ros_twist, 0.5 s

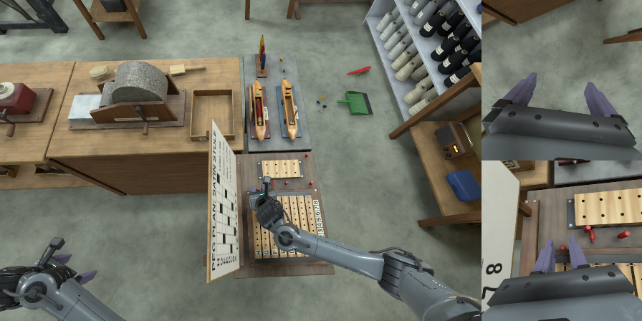R 418 -125 40, 63 -2 -78, -4 -100 0, 29. L 267 505 124, 10 -5 -99, -63 -78 -3, 94. Base. Head -12 68. Camera 216 -12 888, 37 -8 -93, -21 -98 0

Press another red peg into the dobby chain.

right_twist: {linear: {x: 0.000, y: -0.001, z: -0.010}, angular: {x: 0.02, y: 0.00, z: 0.00}}
right_gripper: {position: 0.000}
left_twist: {linear: {x: 0.000, y: 0.000, z: 0.000}, angular: {x: 0.00, y: 0.00, z: 0.00}}
left_gripper: {position: 0.094}
cmd_vel: {linear: {x: 0.000, y: 0.000}, angular: {z: 0.000}}
head: {pan: 0.00, tilt: 0.00}
